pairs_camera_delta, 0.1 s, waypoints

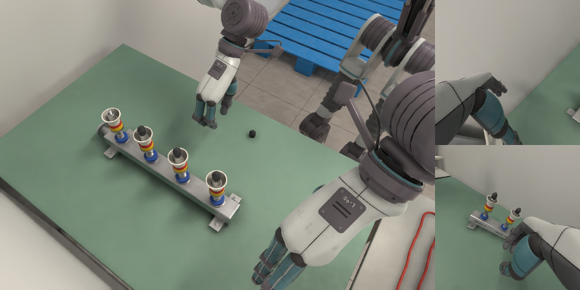R -1 -79 839, 0 55 83, -67 62 -41, 31, tips 21 32 153, 33 83 155, 9 84 155. L 119 150 465, 2 55 83, 77 -54 35, 119, tips 21 13 152, 30 -130 154, 6 -130 154. Base. Camera 794, -2 -55 -83

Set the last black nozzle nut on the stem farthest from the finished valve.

R: position x=+49 y=+5 z=+45 rotation rx=+0.0 ry=-6.9 rz=-11.5 grip=+1 thumb thumb_x=+0 thumb_y=+0 thumb_z=+0 index index_x=+0 index_y=+0 index_z=+0 middle middle_x=+0 middle_y=+1 middle_z=+0 | L: position x=+0 y=+0 z=+0 | base forward=+0 left=+0 turn_left=-0.1
